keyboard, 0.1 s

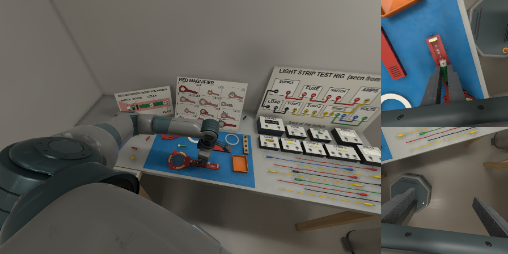R 572 326 19, 0 100 0, 84 0 -55, 128. L 76 707 358, 1 100 -1, -37 0 -93, 13. Base. Head 33 50. Camera 756, 0 77 64, 100 0 0

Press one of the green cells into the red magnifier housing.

L> a1 f2 w1 q2 x5
